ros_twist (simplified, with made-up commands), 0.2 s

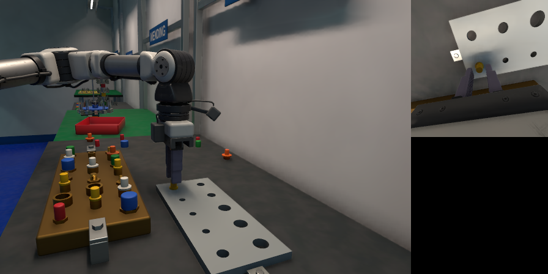R 676 -39 45, 0 -1 -100, -4 -100 1, 26. Base. Camera 492 -553 256, 44 87 -23, 90 -44 3

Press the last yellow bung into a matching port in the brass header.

twist: {linear: {x: 0.000, y: -0.001, z: -0.037}, angular: {x: -0.01, y: -0.04, z: 0.00}}
gripper: {position: 0.000}
cmd_vel: {linear: {x: 0.000, y: 0.000}, angular: {z: 0.00}}
